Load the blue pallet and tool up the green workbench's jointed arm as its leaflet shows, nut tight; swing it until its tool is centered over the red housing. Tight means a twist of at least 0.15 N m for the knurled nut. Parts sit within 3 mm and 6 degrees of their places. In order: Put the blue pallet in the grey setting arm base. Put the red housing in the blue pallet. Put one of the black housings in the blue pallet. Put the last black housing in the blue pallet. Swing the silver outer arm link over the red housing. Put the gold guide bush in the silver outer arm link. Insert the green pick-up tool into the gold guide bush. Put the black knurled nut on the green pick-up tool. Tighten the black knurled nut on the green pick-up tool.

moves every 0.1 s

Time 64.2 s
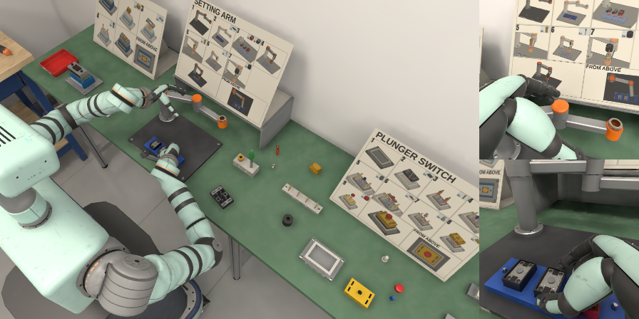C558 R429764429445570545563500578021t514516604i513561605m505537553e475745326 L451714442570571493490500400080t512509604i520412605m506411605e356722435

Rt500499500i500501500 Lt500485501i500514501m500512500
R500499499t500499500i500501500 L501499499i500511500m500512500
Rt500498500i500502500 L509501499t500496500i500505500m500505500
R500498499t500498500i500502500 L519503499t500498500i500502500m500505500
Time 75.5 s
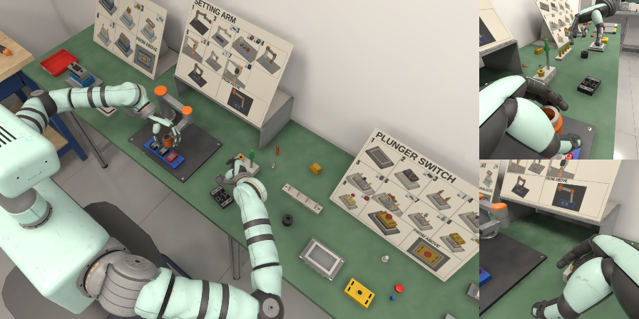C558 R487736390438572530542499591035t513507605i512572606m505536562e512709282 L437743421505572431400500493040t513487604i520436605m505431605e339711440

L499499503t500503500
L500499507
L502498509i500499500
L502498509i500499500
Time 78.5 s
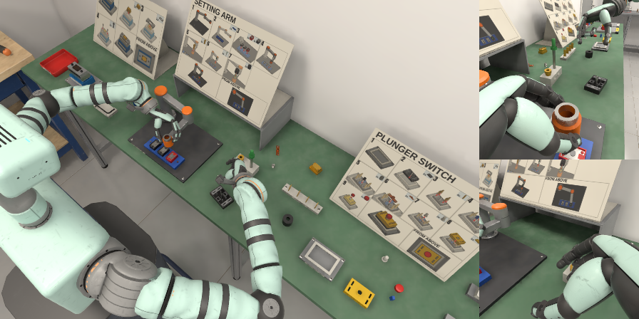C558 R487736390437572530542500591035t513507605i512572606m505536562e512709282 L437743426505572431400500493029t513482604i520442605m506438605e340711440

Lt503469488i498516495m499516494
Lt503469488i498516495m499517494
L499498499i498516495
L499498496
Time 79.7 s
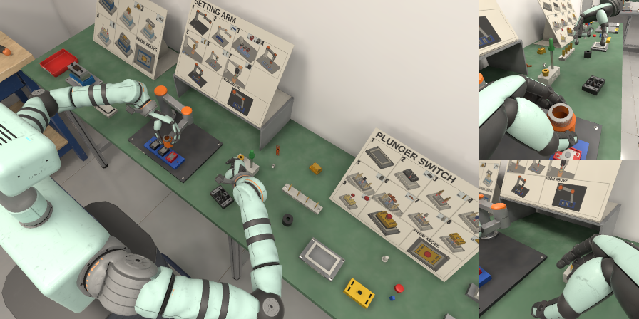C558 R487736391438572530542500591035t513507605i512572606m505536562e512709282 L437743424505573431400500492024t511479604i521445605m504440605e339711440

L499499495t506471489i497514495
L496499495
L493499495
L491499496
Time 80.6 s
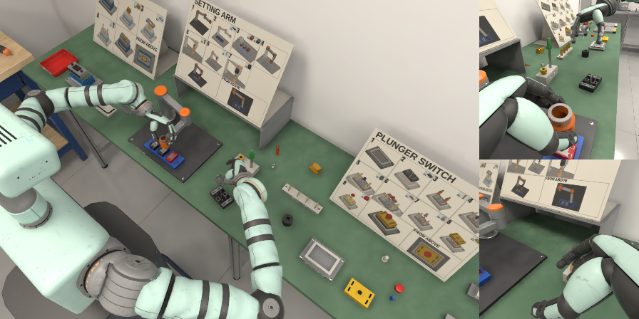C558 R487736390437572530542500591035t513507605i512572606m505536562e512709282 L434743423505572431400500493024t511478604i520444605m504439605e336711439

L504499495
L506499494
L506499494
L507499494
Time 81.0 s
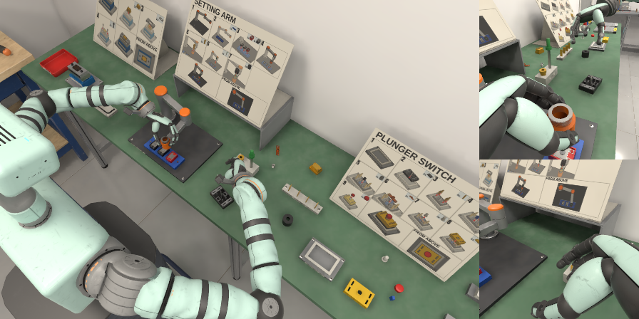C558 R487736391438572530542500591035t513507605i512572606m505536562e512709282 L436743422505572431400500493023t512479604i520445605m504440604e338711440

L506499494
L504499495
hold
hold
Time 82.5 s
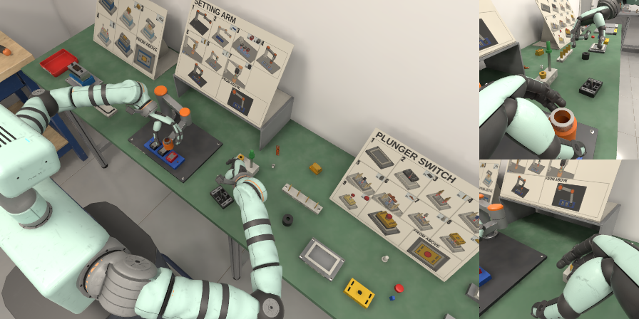C558 R487736390437572530542500591035t513507605i512572606m505536562e512709282 L438740423505572431400500493051t513493604i520430605m505427605e340711440

L498475514500498500500t500501500i500497500
L497471514500496500500
L496464513500491500500
L496459514500487500500
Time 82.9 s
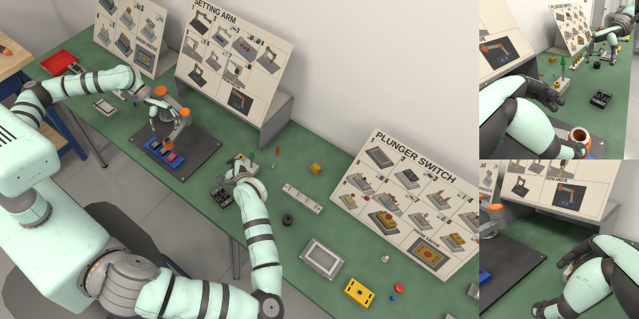C558 R487736391437572530542500591035t513507605i512572606m505536562e512709282 L437727429512572432402500482052t513493604i520429605m505428605e337703442

L495462516500486500500
L494470516500488500500
L495479513500492500500
L497486509500495500500
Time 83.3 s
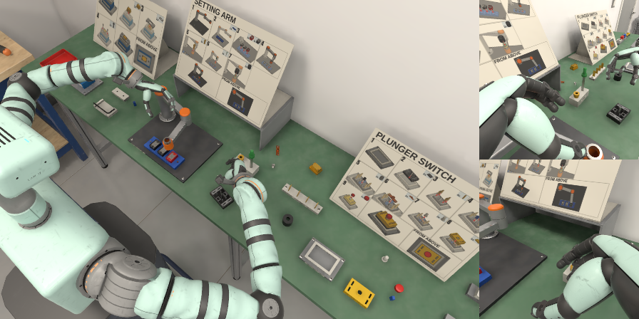C558 R487736390438572530542499591035t513507605i512572606m505536562e512709282 L435715436522572435406500467052t513493604i520429605m505428605e332695442

L498492505500497500500
hold
hold
hold
B500497500
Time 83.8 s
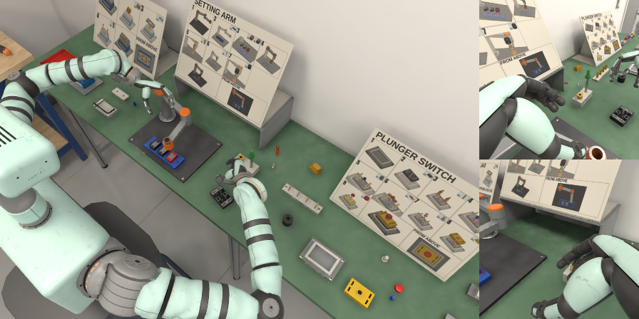C558 R487736390438572530542500591035t513507605i512572606m505536562e512709282 L435714437524572435406500465052t513493604i520429605m505428605e331693442

B498488500
B496475501
R503499495500500500500 L503497494501500500500 B495463501
B494453501
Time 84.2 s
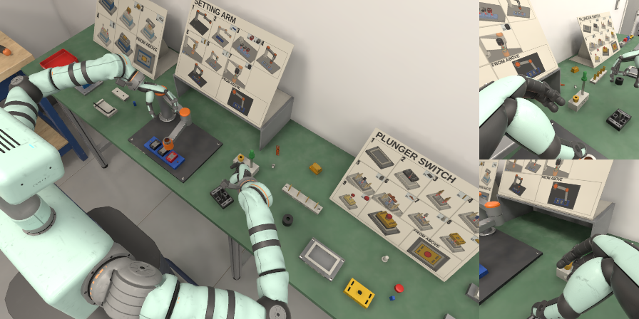C558 R492736384438573529542500591035t513507605i512572606m505536562e519709275 L440715431524572435406500465052t513493604i520429605m505428605e338693435

B493445501
B492440501
B492439501
B492439501
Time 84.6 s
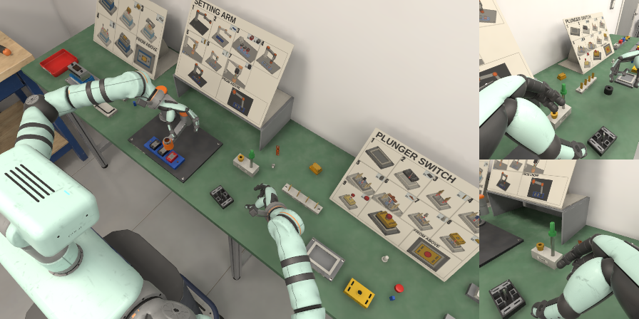C558 R511736364438572529542500591035t513507605i512572606m505536562e536709257 L459714410524573435406500465052t513493604i520429605m505428605e355693416

R498498500 B492443501
L499499500 B493450501
B495460501
B496471501
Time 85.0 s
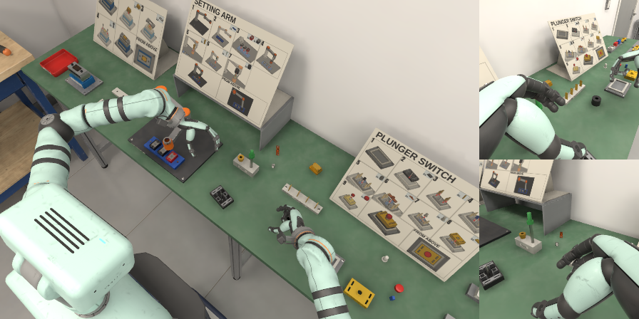C558 R527736348437572529542500591035t513507605i512572606m505536562e552709241 L475714393524573436406500465052t513493604i520429605m505428605e370694399

B497483501
hold
hold
hold
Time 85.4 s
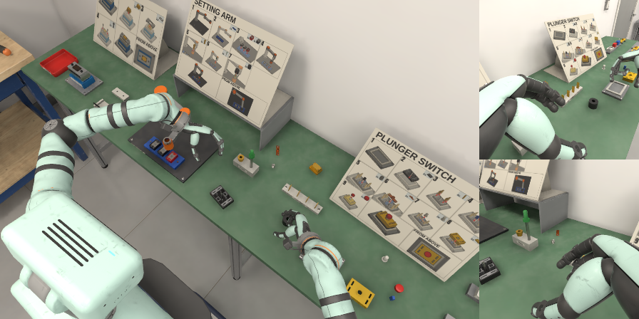C558 R528736346437573529541500591035t513507605i512572606m505536562e555709239 L476714392524572436407500465052t513493604i520429605m505428605e372694396

hold
hold
L507504503504497503500t500497500i500502500m500502500
L512511512507493505500t500494500i500505500m500505500
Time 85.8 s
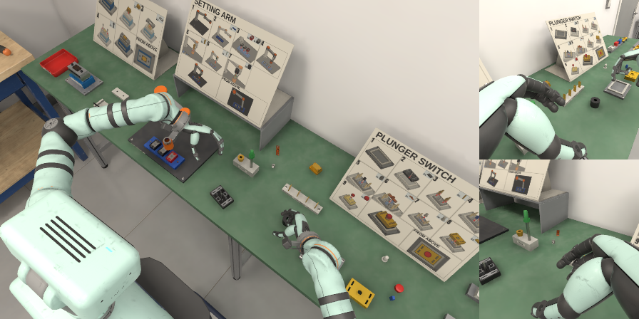C558 R529736345437573529542500591035t513507605i512572606m505536562e555709238 L477715393524574438407499463052t513493604i520429605m505428605e373693396

L516517520511489508500
L520522525514486510500t500495500i500505500m500505500
L524525528516484511500t500496500i500502500m500502500
L526527529517483512500t501486498i500507499m500506499
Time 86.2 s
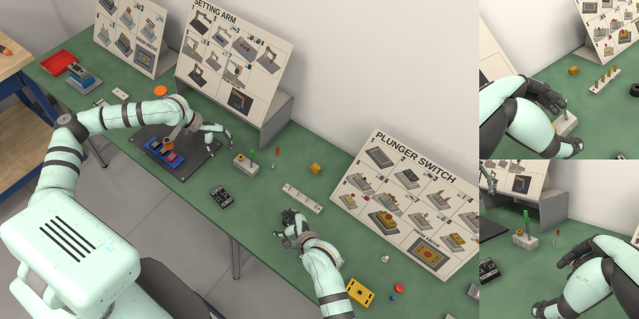C558 R528736346438573529542500591035t513507605i512572606m505536562e555709238 L485724402523586454415495448041t513488604i520434605m505433605e383691398

L527527528518483512500t500498500i500502500m500502500
L525526525517484511500t500502500i501500500m500501500
L516526517515486509500i500497500
L507526508513489507500i500498500
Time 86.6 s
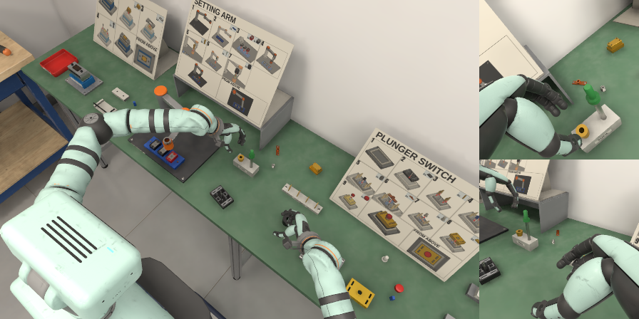C558 R529736346437573529542500591035t513507605i512572606m505536562e555709238 L496739415514598483432497427036t513485604i520436605m505436605e399692398

L502521502509493505500
L499515500
L499508499
hold
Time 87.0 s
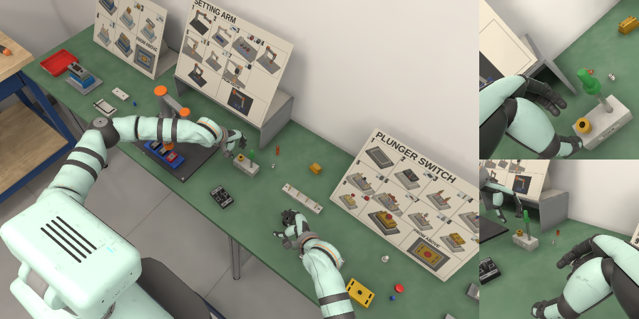C558 R529736346437573529542500591035t513507605i512572606m505536562e555709238 L497746416510599491436500423038t513486604i520435605m505436605e403695398

hold
hold
L502507502500499500500
L505515505
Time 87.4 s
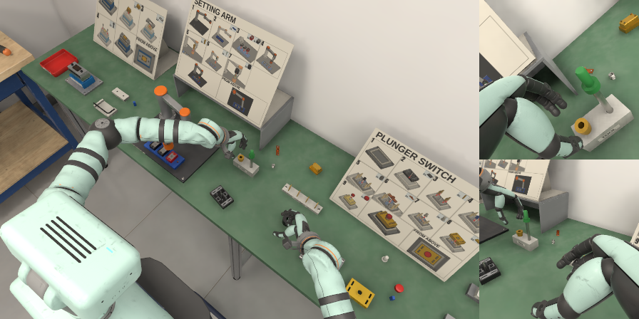C558 R528736346437573529542500591035t513507605i512572606m505536562e555709238 L498749417510599491437500422038t513486604i520435605m505436605e404695397

L506518505
L505518504
L503516502
L501513500
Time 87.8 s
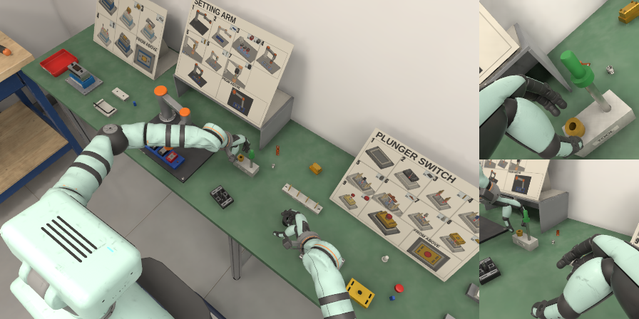C558 R529736346437573529542500591035t513507605i512572606m505536562e555709238 L500757419510599491437499422038t513486604i520435605m505436605e407700396

L500511499
L500508498
L500504499
hold
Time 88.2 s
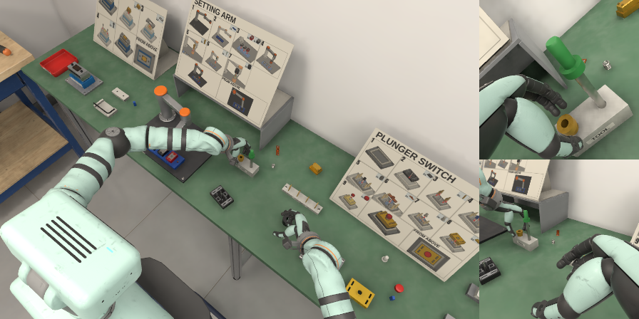C558 R529736346437573529542500591035t513507605i512572606m505536562e555709238 L501760419510599491437500422038t513486604i520435605m505436605e408703395

L499499499
hold
Lt500497500i500502500m500502500
Lt500495500i500505500m500505500
hold
Lt500496500i500505500m500504500
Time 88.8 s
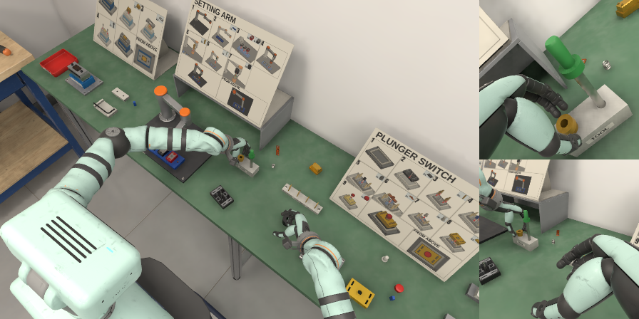C558 R529736346437573529542500591035t513507605i512572606m505536562e555709238 L501760419510599491437500422032t513483604i520438605m505439605e408703395

Lt500497500i500505500m500504500
Lt500497500i500505500m500504500
Lt500497500i500505500m500504500
Lt500497500i500505500m500505500
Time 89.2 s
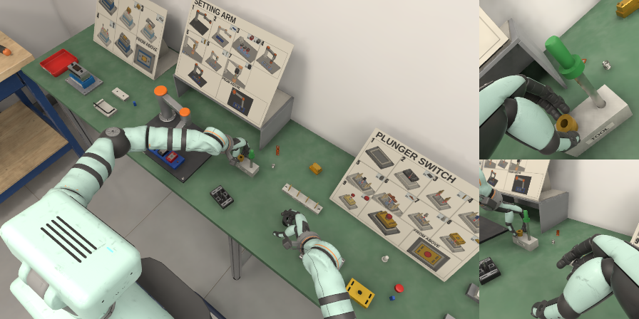C558 R529736346437573529542500591035t513507605i512572606m505536562e555709238 L501760419510599491437500422022t513479604i520444605m505444605e408703395

Lt500497500i500505500m500504500
Lt500497500i500505500m500505500
Lt500501500i500505500m500499500
Lt500497499i500501499m500501499
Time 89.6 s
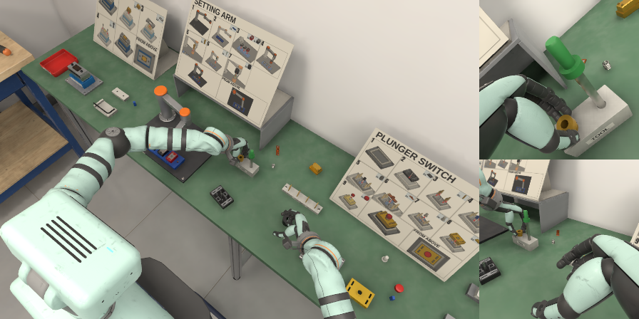C558 R529736346437573529542500591035t513507605i512572606m505536562e555709238 L501760419511599491437500422018t513479604i520449606m505446605e408703395

Lt500491498i499503498m500504498
Lt501487497i499504498m500506498
L499497499t501491498i499503499m500504499
L499489499i499504499m500505498
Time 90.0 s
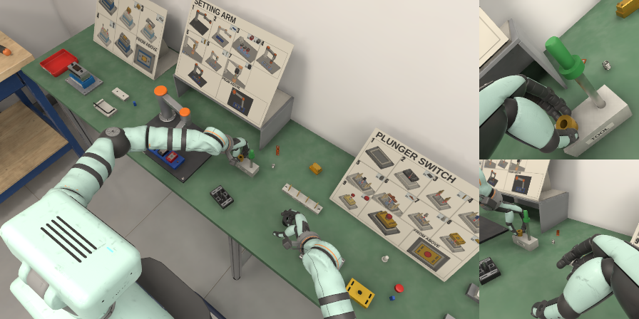C558 R529736346437573529542500591035t513507605i512572606m505536562e555709238 L501760419510599491437500422016t513476604i520449605m506446605e408703395

L499481499
L499477500t500492498
L499474500t500490498m499506498
L498470499t500489497i499505499
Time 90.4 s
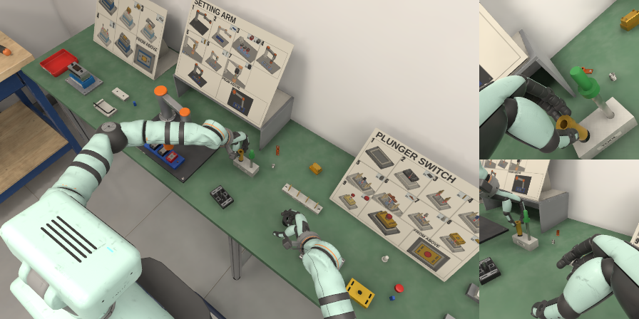C558 R529736346437573529542500591035t513507605i512572606m505536562e555709238 L501750419511599491437500422015t513477604i520449605m505447605e407698396

L496465499t501488497m499507498
L484464500i499506498
L471465500t500487496m500508497
L460472501e463480505
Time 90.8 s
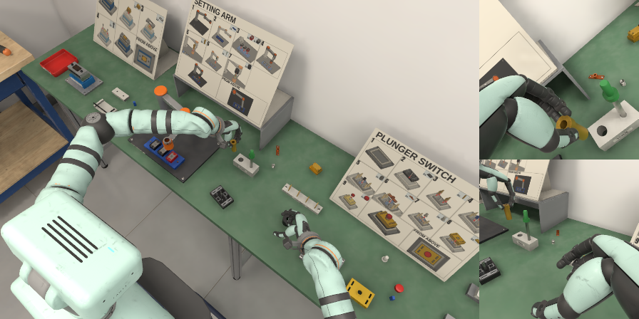C558 R529736346437572529541500591035t513507605i512572606m505536562e555709238 L492735419511599492437501422015t513476604i519450605m505447605e400690398

L453479502e457482502
L451481502e456484499
L451481502
L451482502
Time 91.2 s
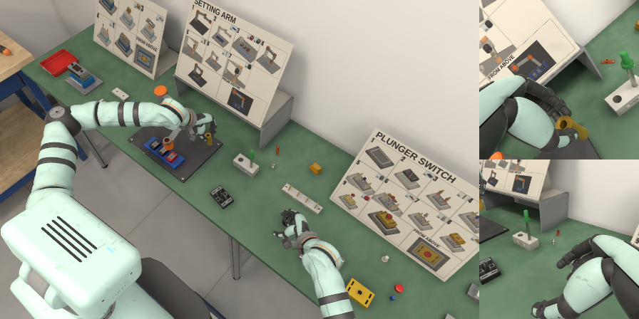C558 R528736346437573529542500591035t513507605i512572606m505536562e555709238 L471727420511599492437501422015t513476604i519450605m505447605e380683398

L452481502
L451482501
L451482501
L452482502
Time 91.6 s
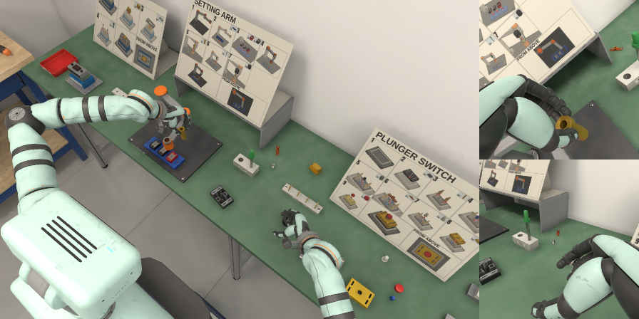C558 R528736346437573529542500591035t513507605i512572606m505536562e555709238 L450720421511599492437501422015t513476604i519450605m505447605e360675391

L456484502
L467496501
L479507500
L490512500
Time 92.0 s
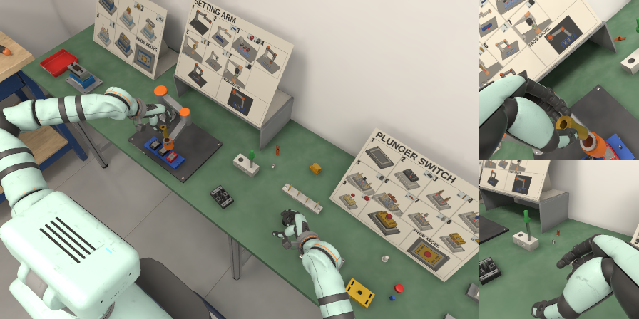C558 R528736346437573529542500591035t513507605i512572606m505536562e555709238 L438720422511599491437500422015t513476604i519450605m505447605e349670384

L497512500
L500507499
hold
hold
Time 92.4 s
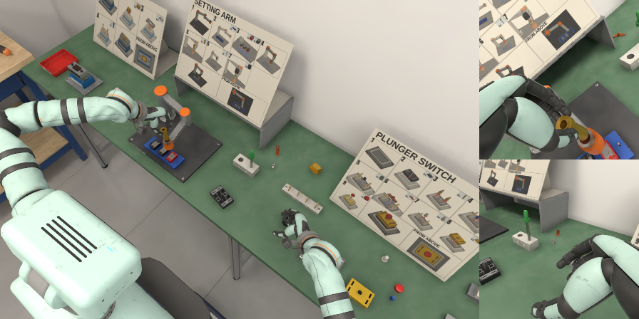C558 R528736346437573529542500591035t513507605i512572606m505536562e555709238 L438723422511599491437500422015t513476604i519450605m505447605e348670384

hold
L499498499
hold
L500501499502500502500
L501503499504500504500
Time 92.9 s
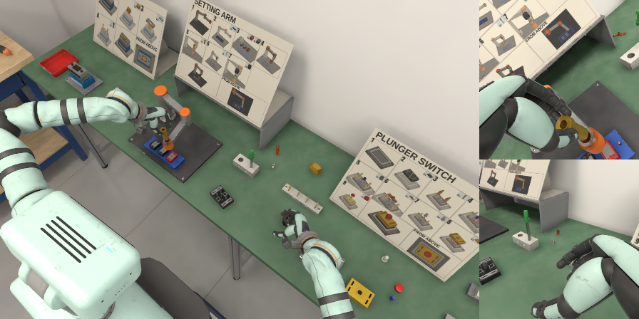C558 R528736346437573529542500591035t513507605i512572606m505536562e555709238 L438723422509599492437500422015t513476604i519450605m505447605e349671384

L501502499504500504500
L500501499503500503500
L500500499502500501500
hold
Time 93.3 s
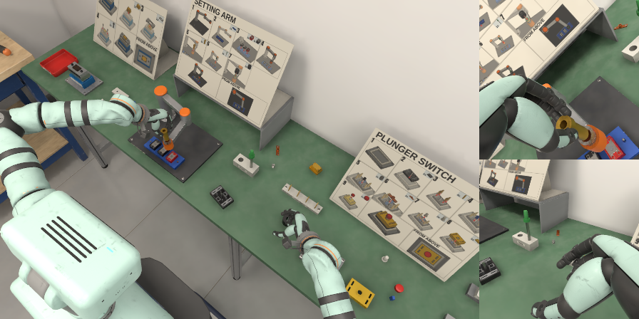C558 R528736346437573529542500591035t513507605i512572606m505536562e555709238 L438725422505600497437501422015t513476604i519450605m505447605e350672385

hold
L499500499
L498502499
L499502498
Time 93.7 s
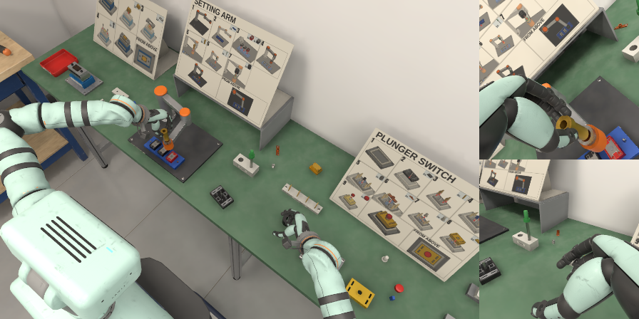C558 R528736346437573529542500591035t513507605i512572606m505536562e555709238 L438726422505600497437501422015t513476604i519450605m505447605e350672385

L499501498
L500501499
L500501499
L500502499
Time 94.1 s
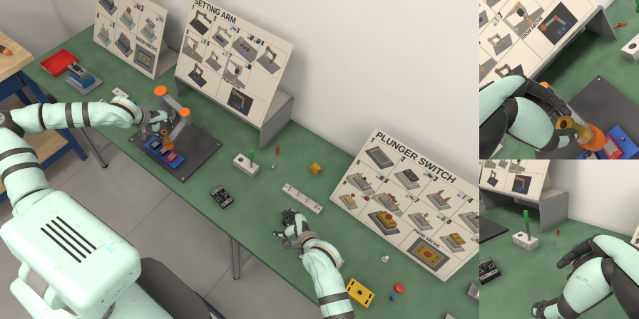C558 R528736346437573529542500591035t513507605i512572606m505536562e555709238 L438727422505600497437501422015t513476604i519450605m505447605e350672385

L499502499
L499501499
hold
hold
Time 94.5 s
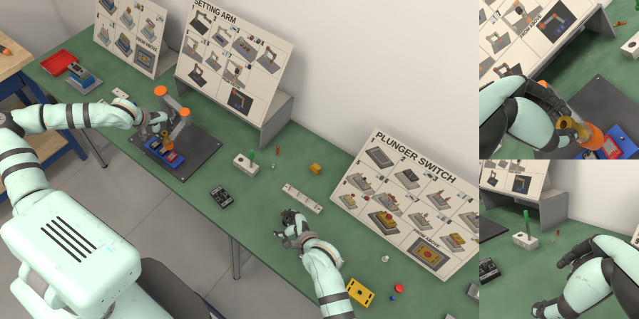C558 R528736346437573529542500591035t513507605i512572606m505536562e555709238 L438728422505600497437501422015t513476604i519450605m505447605e350673385

hold
L500503499
L500509498
L500512498
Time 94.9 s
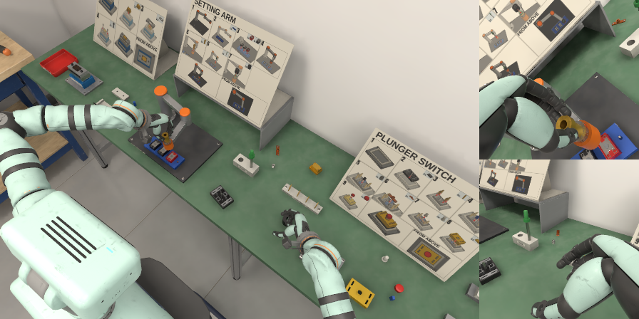C558 R528736346437573529542500591035t513507605i512572606m505536562e555709238 L438731422505600497437501422015t513476604i519450605m505447605e350674385

L499512499
L499509499
L499506499
hold
